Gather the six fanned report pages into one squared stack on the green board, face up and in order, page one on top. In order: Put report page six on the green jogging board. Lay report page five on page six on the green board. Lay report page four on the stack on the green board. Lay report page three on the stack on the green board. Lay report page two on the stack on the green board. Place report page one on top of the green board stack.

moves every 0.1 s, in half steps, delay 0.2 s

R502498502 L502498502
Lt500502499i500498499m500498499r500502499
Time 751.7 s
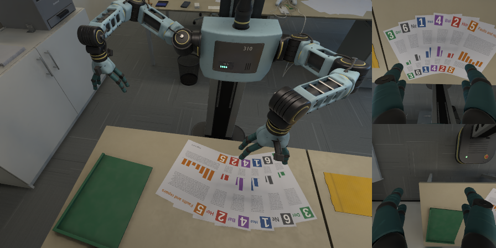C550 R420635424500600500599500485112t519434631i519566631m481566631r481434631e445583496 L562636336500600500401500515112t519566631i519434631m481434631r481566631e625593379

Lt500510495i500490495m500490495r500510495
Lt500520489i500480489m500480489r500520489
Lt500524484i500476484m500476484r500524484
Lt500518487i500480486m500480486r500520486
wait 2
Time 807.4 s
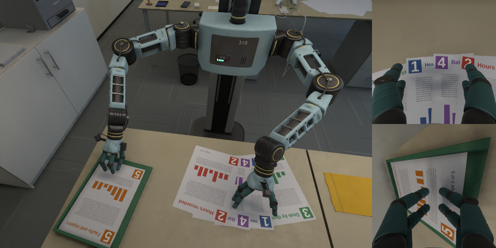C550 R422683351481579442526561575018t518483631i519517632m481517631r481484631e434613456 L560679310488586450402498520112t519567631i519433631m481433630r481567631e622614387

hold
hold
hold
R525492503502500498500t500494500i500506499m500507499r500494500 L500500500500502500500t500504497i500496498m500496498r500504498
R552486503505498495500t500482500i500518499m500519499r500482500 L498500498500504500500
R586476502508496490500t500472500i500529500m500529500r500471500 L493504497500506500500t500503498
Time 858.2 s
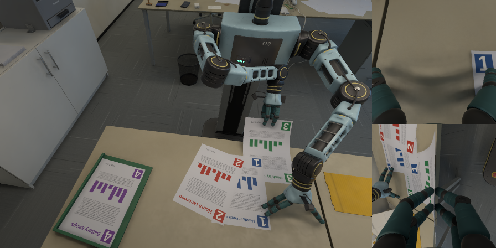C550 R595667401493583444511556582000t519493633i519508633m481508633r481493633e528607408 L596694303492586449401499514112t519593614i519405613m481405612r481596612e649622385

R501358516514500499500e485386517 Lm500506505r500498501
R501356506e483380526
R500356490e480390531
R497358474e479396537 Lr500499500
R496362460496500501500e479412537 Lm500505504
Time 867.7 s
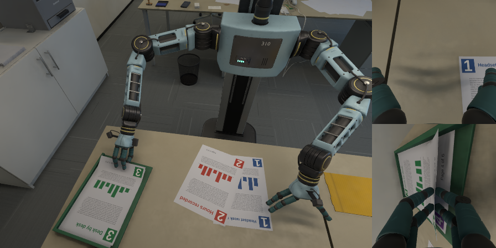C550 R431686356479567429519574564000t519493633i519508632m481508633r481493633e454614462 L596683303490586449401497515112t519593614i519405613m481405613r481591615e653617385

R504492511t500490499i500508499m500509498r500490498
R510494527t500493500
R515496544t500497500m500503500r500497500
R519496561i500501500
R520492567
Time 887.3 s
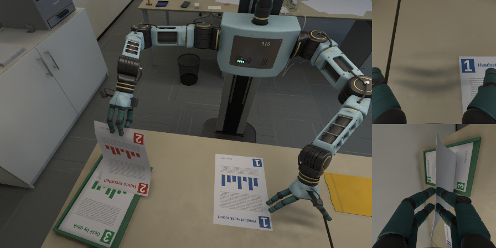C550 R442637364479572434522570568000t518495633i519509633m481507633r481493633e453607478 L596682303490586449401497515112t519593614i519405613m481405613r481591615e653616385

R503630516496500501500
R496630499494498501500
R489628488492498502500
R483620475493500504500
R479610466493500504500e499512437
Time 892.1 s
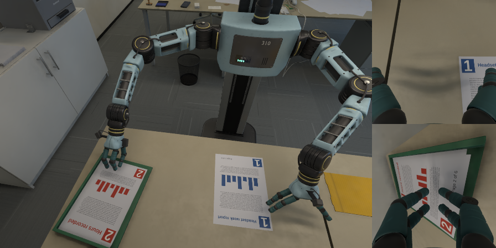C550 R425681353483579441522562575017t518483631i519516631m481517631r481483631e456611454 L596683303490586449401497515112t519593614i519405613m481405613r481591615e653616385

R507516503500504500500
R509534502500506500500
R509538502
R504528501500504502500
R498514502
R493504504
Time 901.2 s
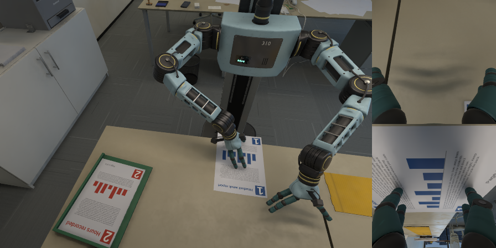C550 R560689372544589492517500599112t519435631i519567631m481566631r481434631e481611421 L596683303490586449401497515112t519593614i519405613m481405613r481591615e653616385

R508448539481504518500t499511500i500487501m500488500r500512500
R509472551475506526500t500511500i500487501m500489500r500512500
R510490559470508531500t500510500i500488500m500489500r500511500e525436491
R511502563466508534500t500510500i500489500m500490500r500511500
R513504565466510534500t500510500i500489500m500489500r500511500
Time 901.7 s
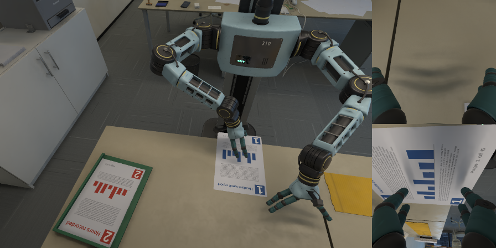C550 R561681378534592482519512597092t519447632i519555631m481555632r481445631e481600421 L596683303490586449401497514112t519593614i519405613m481405613r481591615e653615385

R513506565466510532500t500510500i500489500m500490500r500511500
R515506562464510532500t500510500i500489500m500490500r500511500
R515506562464510532500t500511500i500489500m500490500r500511500
R515506562464510532500t500511500i500489500m500489500r500512500e601506456
R515506560466510532500t500505500i500495500m500489500r500510500e610510459
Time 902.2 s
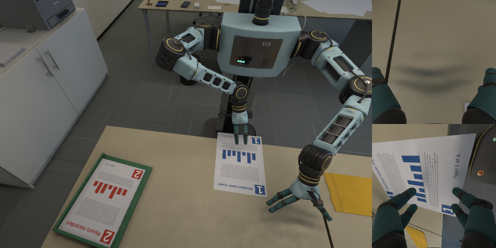C550 R563682389511591459519538590061t519462632i519539631m481541632r481460631e492595415 L596683303490586449401497515112t519593614i519405613m481405613r481591615e653616385

R511504555469508527500t500504499i500495499m500495499r500505499e608514467
R509502545474506522500t500503499i500498499
R506500529482504514500t500507499i500492499m500494499r500507499
Rt500501500i500497500m500498500r500501500
Rt500499500
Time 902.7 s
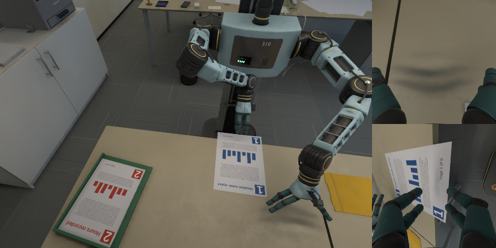C550 R565683399492580441514559579043t519472631i519531631m481531631r481471631e511597409 L596683303490586449401497514112t519593614i519405613m481405613r481591615e653616385

hold
hold
hold
R498526502500500502500
R498552502
R498570502
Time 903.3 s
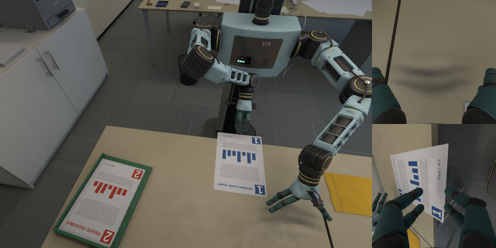C550 R565683400490579439513562578040t519472631i519528631m481528631r481472631e513598409 L596683303490586449401497515112t519593614i519405613m481405613r481591615e653616385

R498570500t500505500i500495500m500495500r500504500
R496550493
R494526483m500495500r500504500
R495506475t500504500i500496500m500496500r500504500
R495494477t500501500i500499500m500498500r500501500e490486502
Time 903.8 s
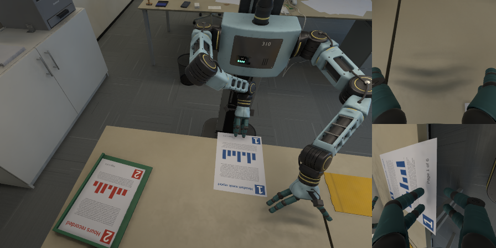C550 R565694399489579439513562578032t519476631i519524631m481525631r481475631e515606408 L596683303490586449401497515112t519593614i519405613m481405613r481591615e653616385

R496486478t500503499i500495499m500495499r500505499e490478502
R497480484t500501500i500498500m500498500r500502500
R498476488t500503500i500496499m500496499r500504499
R496474493t500500501i500499500m500499500r500501500
R497474496t500502499i500496499m500496499r500504499
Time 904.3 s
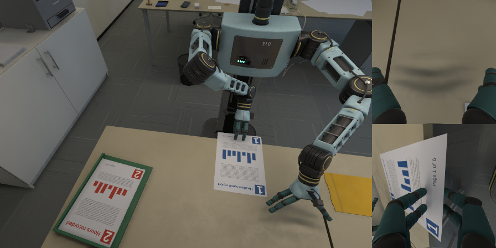C550 R564693395489579439513562578024t519479630i519520630m481520631r481479630e514602408 L596683303490586449401497515112t519593614i519405613m481405613r481591615e653616385

R498476500t500504500i500497501m500497501r500503501
R500478500m500497501
R500482500t500503501i500497501m500497501r500503501
R498486500t500504500i500496500m500495500r500504500
R498490502t500504500i500495500m500495500r500505500
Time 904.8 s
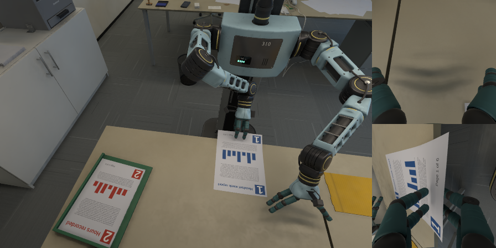C550 R564688394489579439513562578016t519484631i519516631m481516631r481483631e512599409 L596683303490586449401497515112t519593614i519405613m481405613r481591615e653616385

Rt500505500i500495500m500495500r500505500
R500494502t500504500i500495500m500495500r500504500
Rt500505500i500495500m500495500r500505500
R498496502t500505500i500495500m500495500r500505500
R498496502t500505500i500495500m500495500r500505500
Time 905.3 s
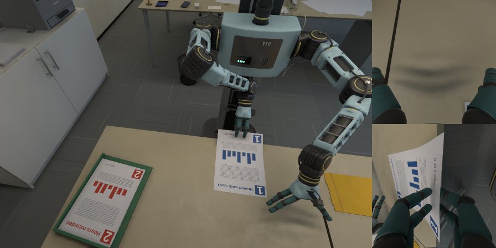C550 R564687394489579439513562578004t519490631i519510631m481509631r481489631e511599409 L596683303490586449401497515112t519593614i519405613m481405613r481591615e653616385

R498496502t500505500i500495500m500495500r500505500
R500494502t500506500i500494500m500494500r500506500
R500490502t500507499i500493499m500494499r500507499
R500476498t500503499i500496499r500508499
R496456491502500500500t500508497i500490496m500491496r500509496
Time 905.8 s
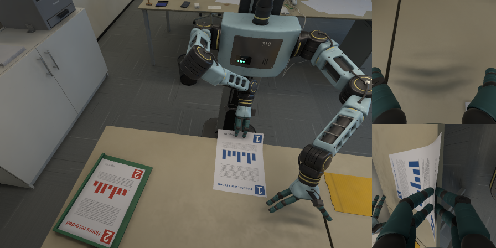C550 R564686394489579439513562578000t519493633i519508633m481506633r481492633e511598409 L596683303490586449401497515112t519593614i519405613m481405613r481591615e653616385

R494428479504500499500t500509496i500489495m500489495r500510495e463448518
R493404469506500499500e454434526
R491388459
R492380451504500499500r500510496
R489376439
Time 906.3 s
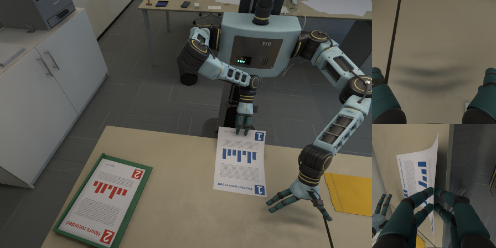C550 R563674390490580441513560579000t519494633i519508633m481506633r481492633e504589412 L596683303490586449401497515112t519593614i519405613m481405613r481591615e653616385

R488376431502500500500
R486376425
R486376423502500498500e470460535
R486378421
R485378419498500498500
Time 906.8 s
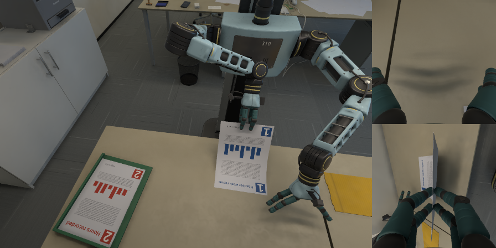C550 R561651378490581443513558580000t519494633i519508633m481506633r481492633e495579420 L596683303490586449401497515112t519593614i519405613m481405613r481591615e653616385

R485380419496500501500
R485380417
R479384419494502501500
R467392419
R434418430492502502500
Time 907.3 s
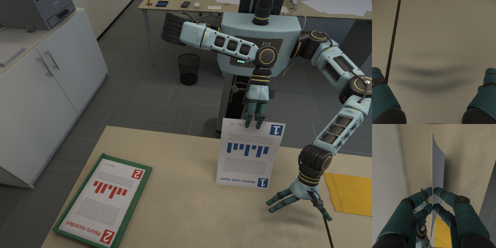C550 R558627361490581443514558580000t519494633i519508633m481506633r481492633e495574423 L596683303490586449401497514112t519593614i519405613m481405613r481591615e653616385

R402446441490504502500
R377472450490504502500e435510532
R364488457490506502500e430516537
R359496462490506502500
R358500466492506502500
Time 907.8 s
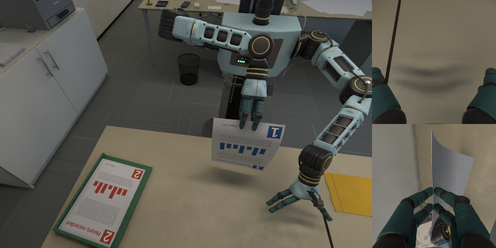C550 R543614348488579439515562577000t519494633i519508633m481506633r481492633e487574428 L596683303490586449401497515112t519593614i519405613m481405613r481591615e653616385

R359500468492506502500
R357502473492506502500
R356504477493506504500
R355504481493506504500e448528544
R354506486493506504500e452528545
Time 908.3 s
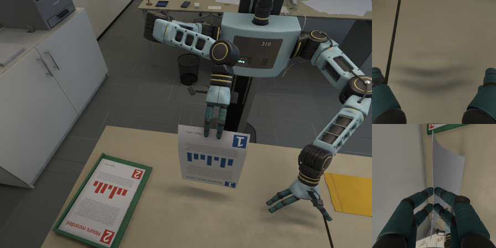C550 R515614341485575436517566573000t519494633i519508633m481506633r481492633e473580436 L596683303490586449401497515112t519593614i519405613m481405613r481591615e653616385

R355506489492506502500e456528544
R356508495492506502500
R354508498
R355508502495504503500
R353508502495504503500
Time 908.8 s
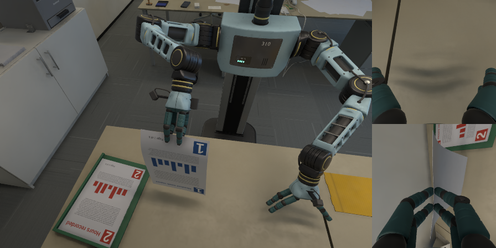C550 R486616338482572433519569569000t519494633i519508633m481506633r481492633e464586445 L596683303490586449401497515112t519593614i519405613m481405613r481591615e653616385

R356508504492506502500
R356510504
R356510504494506501500e488518519
R358508503495504503500
R376506503495504503500
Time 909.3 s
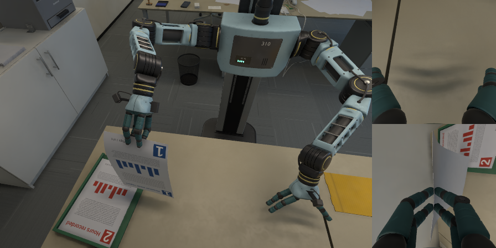C550 R458617338480569431520572567000t519494633i519508633m481506633r481492633e459592452 L596683303490586449401497515112t519593614i519405613m481405613r481591615e653616385

R398504503495504503500
R435502503
hold
hold
hold
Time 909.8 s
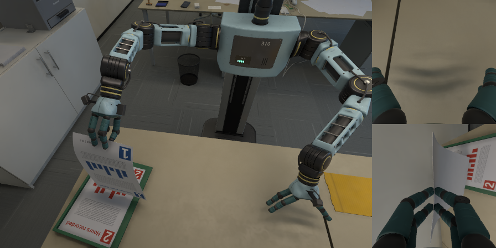C550 R436619338478567429520574564000t519494633i519508633m481506633r481492633e459594452 L596683303490586449401497515112t519593614i519405613m481405613r481591615e653616385

hold
hold
hold
hold
R506496501
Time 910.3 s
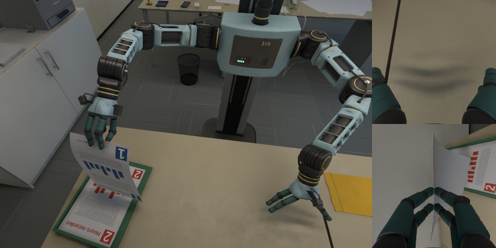C550 R435619338477567429520574564000t519494633i519508633m481506633r481492633e458594453 L596683303490586449401497515112t519593614i519405613m481405613r481591615e653616385

hold
hold
hold
R505498503
hold
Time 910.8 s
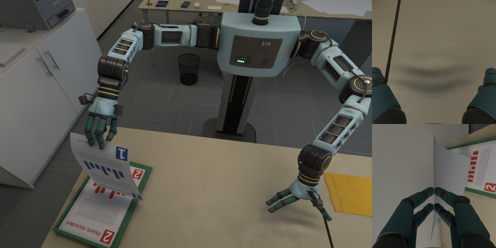C550 R436619338477567429520574564000t519494633i519508633m481506633r481492633e459594452 L596683303490586449401497515112t519593614i519405613m481405613r481591615e653616385

hold
R502498502
hold
hold
hold
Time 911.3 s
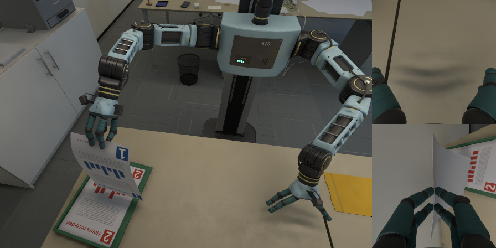C550 R436619338477567429520574564000t519494633i519508633m481506633r481492633e459594452 L596683303490586449401497515112t519593614i519405613m481405613r481591615e653616385

R506508521502500500500
R509520543504500499500
R515536572506500499500
R520548594507500496500
R526558607509498496500
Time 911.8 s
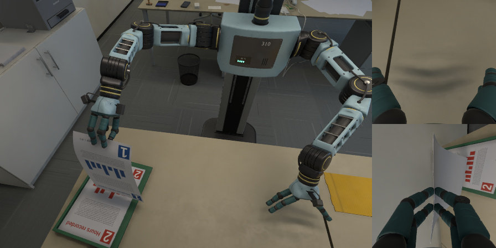C550 R437622343477568430521573565000t519494633i519508633m481506633r481492633e457595457 L596683303490586449401497515112t519593614i519405613m481405613r481591615e653616385

R529566610509498496500
R530576604
R530586596508500498500
R524602575
R517614554502500500500
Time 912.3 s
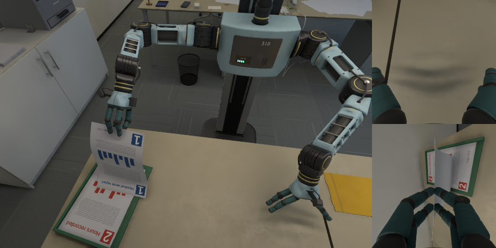C550 R442637364479572434521570568000t519494633i519508633m481506633r481492633e453604476 L596682303490586449401497515112t519593614i519405613m481405613r481591615e653616385

R508626531
R503630516496500501500
R496630499494500501500
R489628488492500502500
R483620475490498502500
